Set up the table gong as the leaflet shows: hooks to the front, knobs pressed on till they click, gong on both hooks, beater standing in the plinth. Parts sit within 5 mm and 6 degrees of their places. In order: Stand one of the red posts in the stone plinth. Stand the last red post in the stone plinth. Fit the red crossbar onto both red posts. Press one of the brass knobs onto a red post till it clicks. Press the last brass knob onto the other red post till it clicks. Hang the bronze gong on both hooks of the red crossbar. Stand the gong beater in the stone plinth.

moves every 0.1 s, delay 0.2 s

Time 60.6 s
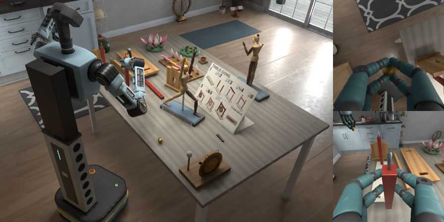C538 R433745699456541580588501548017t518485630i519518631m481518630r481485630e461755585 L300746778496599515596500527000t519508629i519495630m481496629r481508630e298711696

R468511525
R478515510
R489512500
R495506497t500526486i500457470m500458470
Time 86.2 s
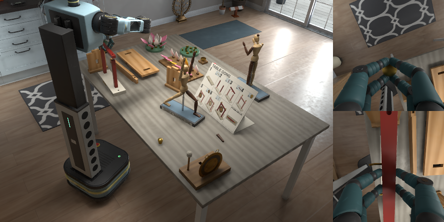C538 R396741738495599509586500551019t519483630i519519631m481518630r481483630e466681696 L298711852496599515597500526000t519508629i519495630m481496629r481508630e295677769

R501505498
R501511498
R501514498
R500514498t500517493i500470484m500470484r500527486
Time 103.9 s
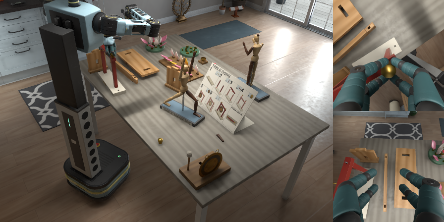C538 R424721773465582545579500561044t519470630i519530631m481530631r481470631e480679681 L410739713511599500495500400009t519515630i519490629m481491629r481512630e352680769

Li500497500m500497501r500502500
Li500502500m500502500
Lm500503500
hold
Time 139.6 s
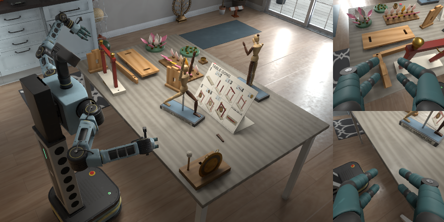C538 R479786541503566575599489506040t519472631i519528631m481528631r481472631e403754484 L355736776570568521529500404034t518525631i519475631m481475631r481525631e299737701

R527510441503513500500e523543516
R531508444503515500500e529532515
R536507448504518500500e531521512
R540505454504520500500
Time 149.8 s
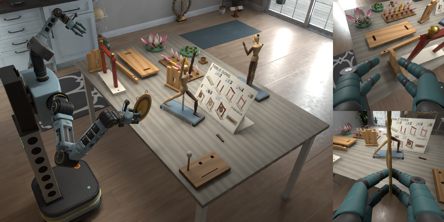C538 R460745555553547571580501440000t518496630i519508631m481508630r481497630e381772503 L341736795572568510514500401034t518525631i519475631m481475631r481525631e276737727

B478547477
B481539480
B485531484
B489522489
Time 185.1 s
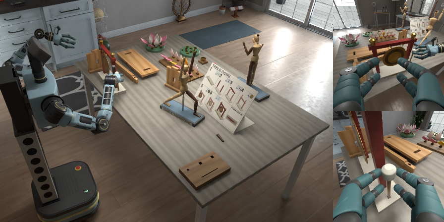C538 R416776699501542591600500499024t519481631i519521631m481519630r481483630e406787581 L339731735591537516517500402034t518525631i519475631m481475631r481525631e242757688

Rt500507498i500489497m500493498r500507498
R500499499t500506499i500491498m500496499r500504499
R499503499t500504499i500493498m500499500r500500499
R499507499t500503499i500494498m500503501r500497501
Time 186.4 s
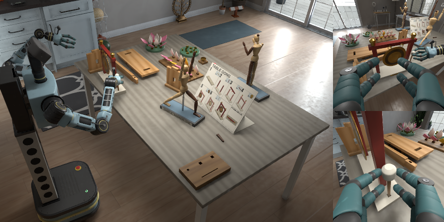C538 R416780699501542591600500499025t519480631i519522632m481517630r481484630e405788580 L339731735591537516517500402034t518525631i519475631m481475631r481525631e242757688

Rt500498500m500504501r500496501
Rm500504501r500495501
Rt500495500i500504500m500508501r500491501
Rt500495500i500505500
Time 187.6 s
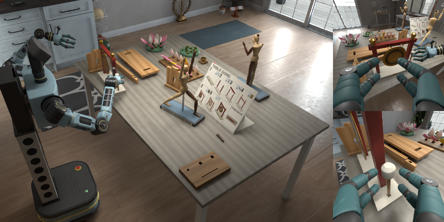C538 R416780699501542591600500499040t519472631i519528632m481528631r481472631e405788580 L339731735591537516517500402034t518525631i519475631m481475631r481525631e242757688

R499486458497499500500e506504475
R499490452492499500500
R499496449488500500500
R499501451486500500500
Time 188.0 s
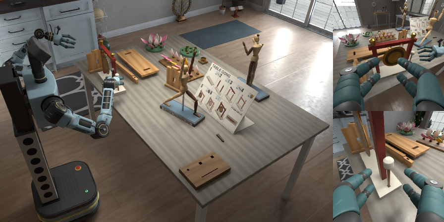C538 R416776687501544590600500499065t519459631i519540632m481540631r481460631e406790573 L339731735591537516517500402034t518525631i519475631m481475631r481525631e242757688

R499502455486500500500
R499502464488499500500
R500501474491499500500
R500500485
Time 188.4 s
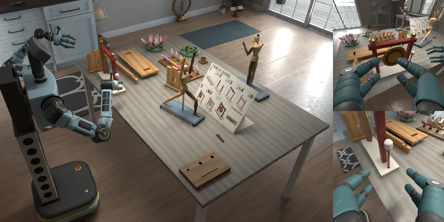C538 R415776670501557582600500499069t519457631i519543632m481542631r481458631e410788563 L339731735591537516517500402034t518525631i519475631m481475631r481525631e242757688

R500500492497500500500
hold
hold
hold
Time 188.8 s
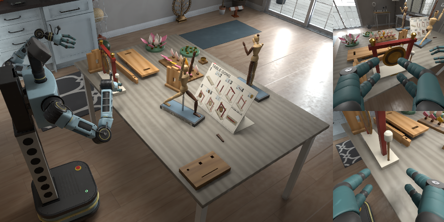C538 R416777665501562578600500499069t519457631i519543632m481543631r481458631e412786560 L339731736591537516517500402034t518525631i519475631m481475631r481525631e242757688

hold
hold
hold
hold
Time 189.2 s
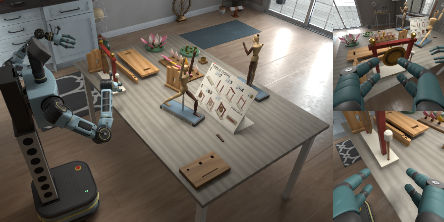C538 R416777665501563578600500499069t519457631i519543632m481543631r481458631e412786560 L339731735591537516517500402034t518525631i519475631m481475631r481525631e242757688

R499499499
hold
hold
hold
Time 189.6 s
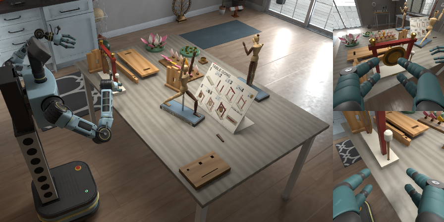C538 R416777665501563578600500499069t519457631i519543632m481543631r481458631e412786560 L339731735591537516518500402034t518525631i519475631m481475631r481525631e242757688

done
